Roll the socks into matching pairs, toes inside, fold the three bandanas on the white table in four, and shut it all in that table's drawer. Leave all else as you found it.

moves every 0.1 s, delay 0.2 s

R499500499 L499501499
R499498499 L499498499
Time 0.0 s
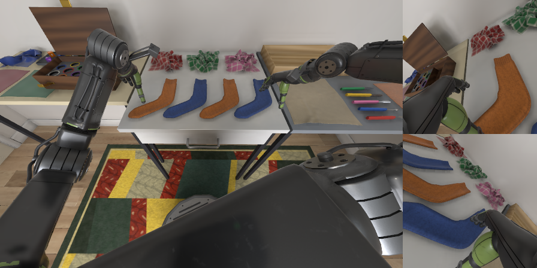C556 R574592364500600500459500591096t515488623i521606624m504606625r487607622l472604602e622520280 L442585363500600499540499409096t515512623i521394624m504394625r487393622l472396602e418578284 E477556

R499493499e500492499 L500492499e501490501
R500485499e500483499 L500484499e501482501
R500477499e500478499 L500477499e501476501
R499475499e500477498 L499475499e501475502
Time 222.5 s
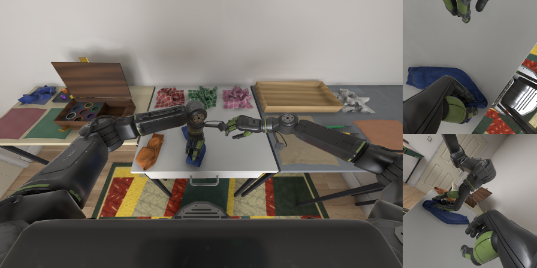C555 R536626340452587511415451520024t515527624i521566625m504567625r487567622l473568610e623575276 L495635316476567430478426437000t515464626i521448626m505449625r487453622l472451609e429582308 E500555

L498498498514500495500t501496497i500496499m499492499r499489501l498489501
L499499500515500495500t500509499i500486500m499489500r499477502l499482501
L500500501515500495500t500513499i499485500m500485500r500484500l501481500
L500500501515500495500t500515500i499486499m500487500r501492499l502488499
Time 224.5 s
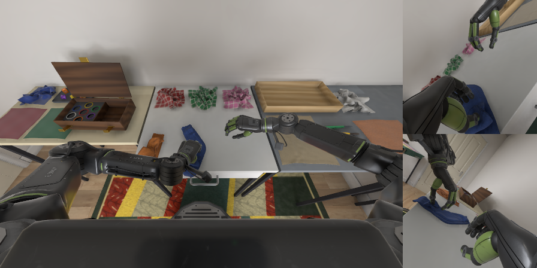C555 R536626340452587511415451520024t515527624i521566625m504567625r487567622l473568610e623575276 L496636319507597522469524408030t515476624i521430626m504431625r488430621l472429609e408591292 E500555

hold
hold
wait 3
L498494497502500499500t500507500i500493500m500493500r500493500l500492500
L497489494503500498500t500510500i500490500m500490500r500490500l501491500
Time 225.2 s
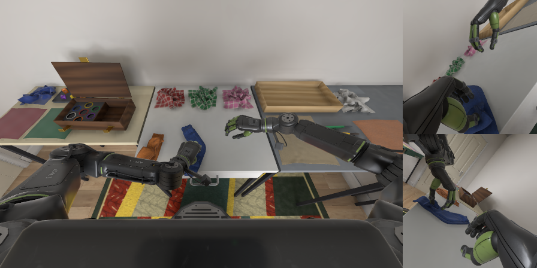C555 R536626340452587511415451520024t515527624i521566625m504567625r487567622l473568610e623575276 L496636319508596526469527409030t515476624i521430626m504431625r488430621l472429609e407592291 E500555

L496492491l500491500
L496497490502500499500
L495500487502501499500l500498500e496500496
L495502485502500499500e496501496
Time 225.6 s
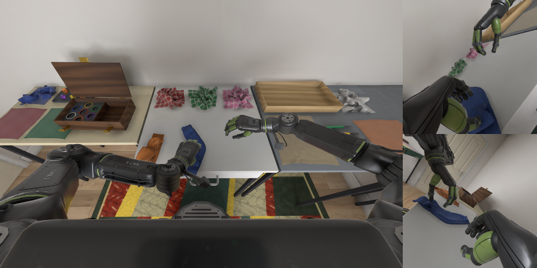C555 R536626340452587511415451520024t515527624i521566625m504567625r487567622l473568610e623575276 L495632317510595528470530410047t515484624i521422626m504422625r488422621l473420609e406592290 E500555

L494502484502500499500
L494502484503500499500
L494503483504500499500
L494505482504500499500
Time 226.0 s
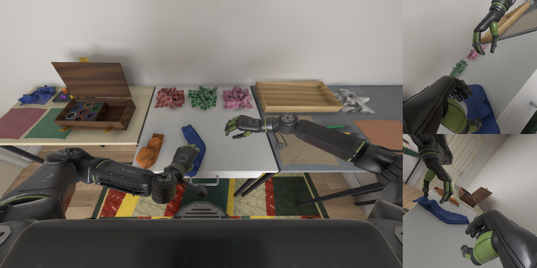C555 R536626340452587511415451520024t515527624i521566625m504567625r487567622l473568610e623575276 L493633311511594531470533411050t515486624i521420626m504421625r488421621l473418609e404594288 E500555

L493508483505500499500
L494509484506500498500
L495511488507500497500e496506489
L496513492509500497500
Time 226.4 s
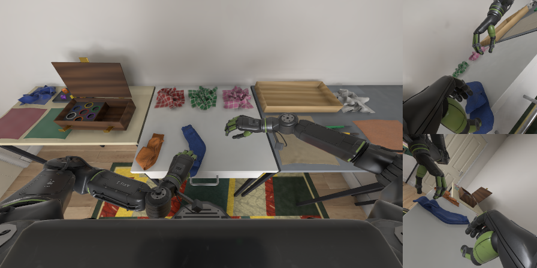C555 R536626340452587511415451520024t515527624i521566625m504567625r487567622l473568610e623575276 L491634304513592537470539413050t515486624i521420626m504421625r488421621l473418609e402597282 E500555

L497515494510500497500
L499515496510500496500
L501513503509500497500
L503509509506500498500
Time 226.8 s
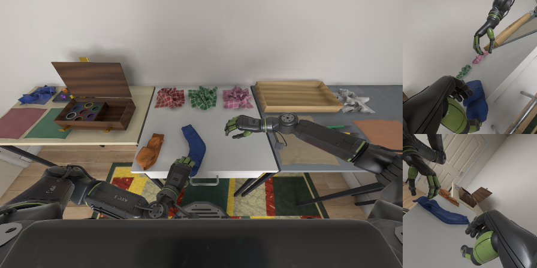C555 R536626341452587511415451520024t515527624i521566625m504567625r487567622l473568610e623575276 L490638301516586548472551419050t515486624i521420626m504421625r488421621l473418609e401600277 E500555

L504502512501500499500
L504495512497500501500
L503489509494500502500e502491514
L502486506493500502500
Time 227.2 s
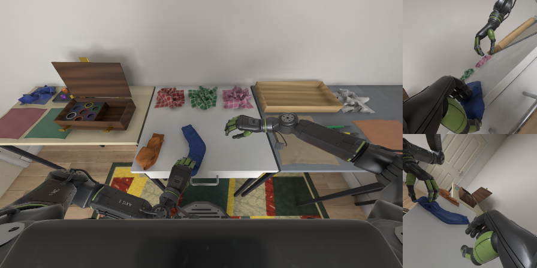C555 R536626341452587511415451520024t515527624i521566625m504567625r487567622l473568610e623575276 L491642304519581555474559423050t515486624i521420626m504421625r488421621l473418609e402602276 E500555

L503487508495500502500
L503491510497500501500
L502496507t499497500
hold
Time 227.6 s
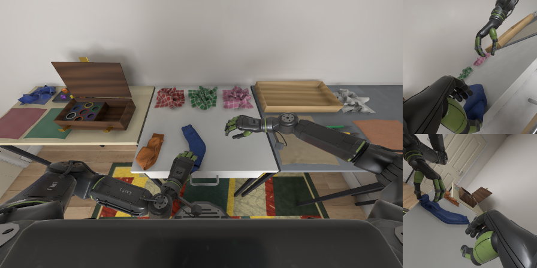C555 R536626341452587511415451520024t515527624i521566625m504567625r487567622l473568610e623575276 L492636308517586548472551419052t516488624i521420626m504421625r488421621l473418609e402598281 E500555

Lt500499500
hold
hold
hold
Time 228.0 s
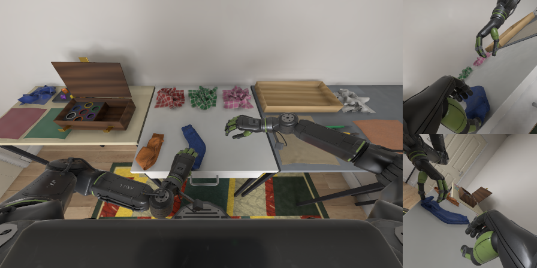C555 R536626340452587511415451520024t515527624i521566625m504567625r487567622l473568610e623575276 L493635310516587547472550418049t515485624i521420626m504421625r488421621l473418609e403598282 E500555

L500500499501500500500t500493500i500507500m500507500r500507500l500506500
L500500499502500500500t500488500i500512500m500512500r500512500l500511500
L500501499503500500500t500488500i500513500m500512500r500512500l500511500
L499501499503500499500t500490500i500513500m500512500r500512500l500511500
L499500499t500492500i500506500m500505500r500505500l500505500
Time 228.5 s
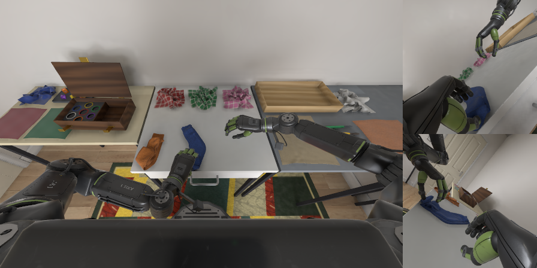C555 R536626340452587511415451520024t515527624i521566625m504567625r487567622l473568610e623575276 L493635310516586548472551419038t515480624i521426626m504427625r488427621l472424609e403598282 E500555

L499500499502500499500t500497500i500505500m500505500r500505500l500505500
L499499498503500499500t500497500l500504500
Lt500499499i500504499m500501500r500507500l500509500
L499499498502500499500t500493498i499506498m500502499r500507500l500508500
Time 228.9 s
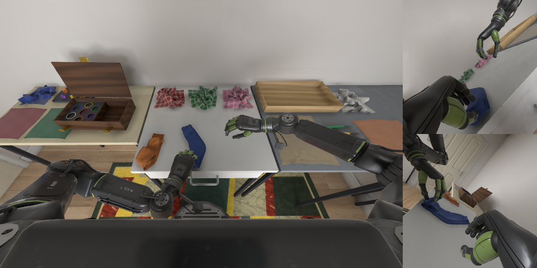C555 R536626340452587511415451520024t515527624i521566625m504567625r487567622l473568610e623575276 L493635310517584551473554420017t515469624i521438626m504437625r488437621l472433609e403599282 E500555

L499499498502500499500t500499500i500500499m500501500r500499500l500499500
L499500497i500498501
L499500497501500500500
L498501497
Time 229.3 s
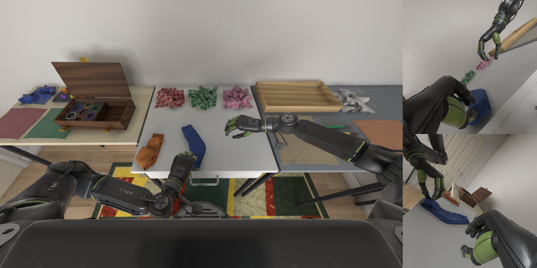C555 R536626340452587511415451520024t515527624i521566625m504567625r487567622l473568610e623575276 L493634309518582554474557422009t515465623i521443624m504440625r487443622l472441610e403599281 E500555

L498502497
hold
hold
hold
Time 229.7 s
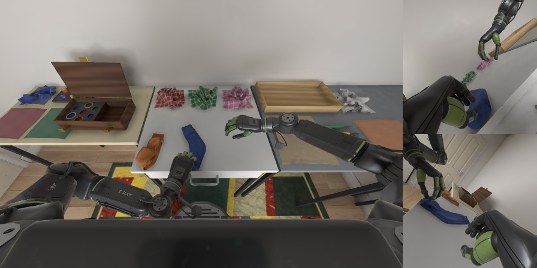C555 R536626341452587511415451520024t515527624i521566625m504567625r487567622l473568610e623575276 L493634308518582555473558423013t515467624i521439626m504440625r487438622l472436610e402599280 E500555

L498502495497500501500t500506500i500493499m500493500r500494500l500494500
L497504491494500502500
L497505491493500502500
L498505493493500502500i500498500r500498500e499496504
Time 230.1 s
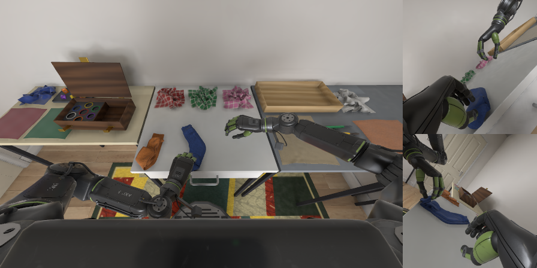C555 R536626340452587511415451520024t515527624i521566625m504567625r487567622l473568610e623575276 L492634307517584552473555421018t515470624i521437625m504436625r487436622l472433610e402599280 E500555

L498506495493500502500t500501500e500496505
L499507497494500502500
L499507499493500502500
L500507500493500502500
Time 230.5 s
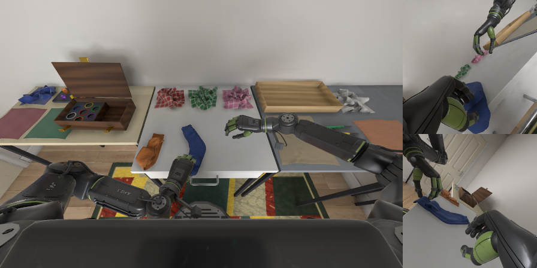C555 R536626341452587511415451520024t515527624i521566625m504567625r487567622l473568610e623575276 L491637304515589543471546416026t515473624i521433625m504433625r487432622l472430610e402599280 E500555

L500507501495500502500
L500507502497500502500
L500505501498500501500
hold
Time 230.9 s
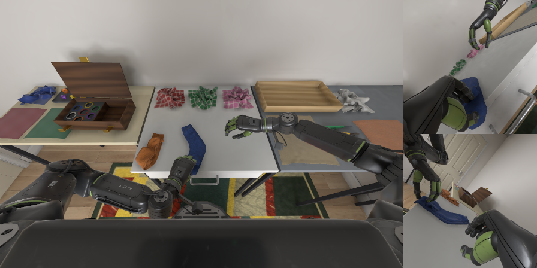C555 R536626340452587511415451520024t515527624i521566625m504567625r487567622l473568610e623575276 L491640304512593535470537412026t515473624i521433625m504433625r487432622l472430610e402598282 E500555

hold
L498499495496501501500t500505500i500495500m500495500r500495500l501495500
L496498492491501503500t500506500
L496498491491500503500t500505500
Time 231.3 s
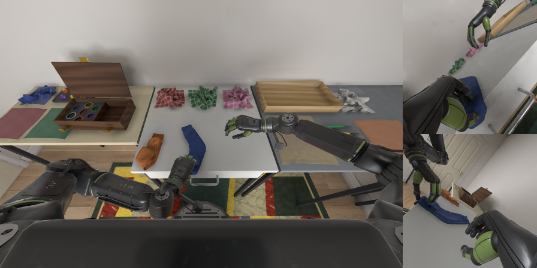C555 R536626341452587511415451520024t515527624i521566625m504567625r487567622l473568610e623575276 L492641304511594533470535411026t515474624i521433625m504433625r487432622l472430610e403598282 E500555

L496500490494500502500t500502500
L497502491502500499500e499501497
L497505494511499496500e497505491
L498507496515500495500
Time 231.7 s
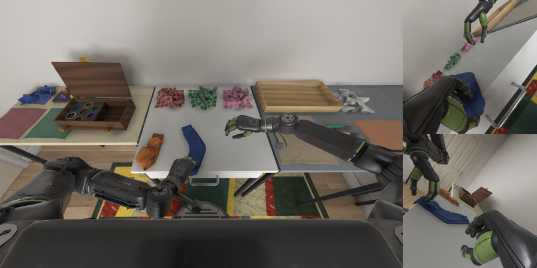C555 R536626340452587511415451520024t515527624i521566625m504567625r487567622l473568610e623575276 L490640300509597523468525409036t515479624i521428625m504428625r487427622l473426610e402597283 E500555

L498507497516500495500
L499507498517500494500
L500507499517500494500
L500507500516500494500e502507493
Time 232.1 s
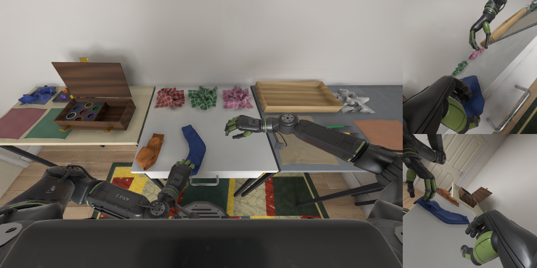C555 R536626341452587511415451520024t515527624i521566625m504567625r487567622l473568610e623575276 L490642300515589544471546416036t515479624i521428625m504428625r487427622l473426610e401600278 E500555

L500506500515500495500
L500504500509500497500
hold
hold
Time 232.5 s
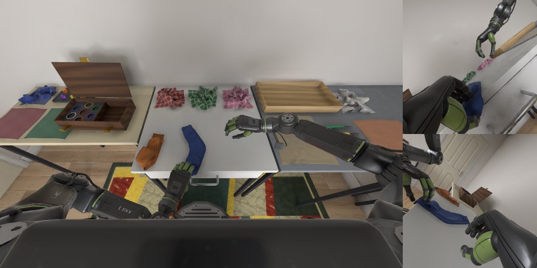C555 R536626341452587511415451520024t515527624i521566625m504567625r487567622l473568610e623575276 L490644301521575563476566429036t515479624i521428625m504428625r487427622l473426610e402604274 E500555

hold
L499502498499500500500t500506500i500493500m500493500r500493500l500492500
L499503498497500501500
L499503498495500502500
L499502500495500502500
L500501501495500502500
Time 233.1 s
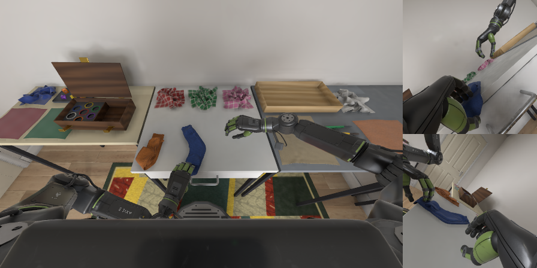C555 R536626341452587511415451520024t515527624i521566625m504567625r487567622l473568610e623575276 L490644300521576562476565428045t515483624i521423625m504423625r487422622l473419610e402604273 E500555

L501501502495500501500
L501500504497500501500t500501500
L501500505
L501500504
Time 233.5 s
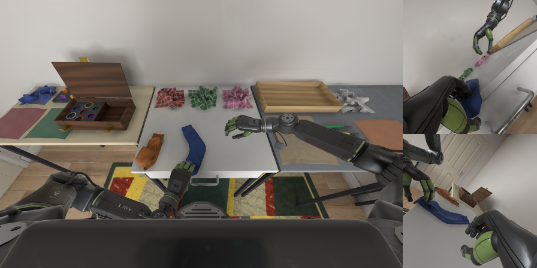C555 R536626341452587511415451520024t515527624i521566625m504567625r487567622l473568610e623575276 L490645301519581555474559423049t515485624i521421625m504421625r487420622l473418610e402603274 E500555

L501501503499500500500
hold
hold
hold
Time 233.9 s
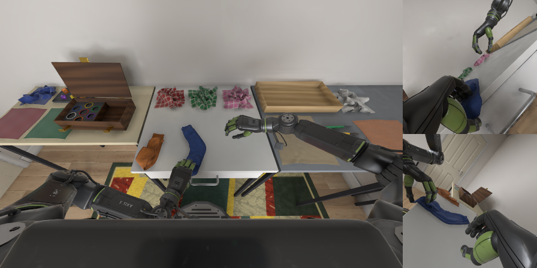C555 R536626341452587511415451520024t515527624i521566625m504567625r487567622l473568610e623575276 L491645303519582554473557423050t515486624i521421625m504421625r487420622l473418610e402603275 E500555

L499503499501500500500
L499504499502500499500
L500504500
L500503502501500500500
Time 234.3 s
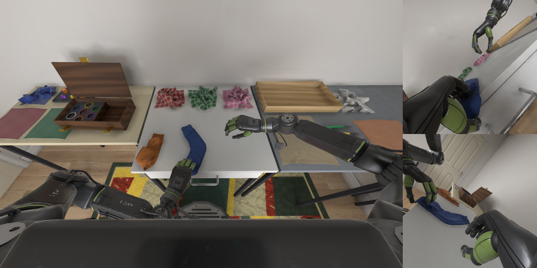C555 R536626341452587511415451520024t515527624i521566625m504567625r487567622l473568610e623575276 L491645303519582555473558423050t515486624i521421625m504421625r487420622l473418610e402603275 E500555

L501503504501500500500
L501503505501500500500
L501502504501500500500
L500502503i500501501e502499505
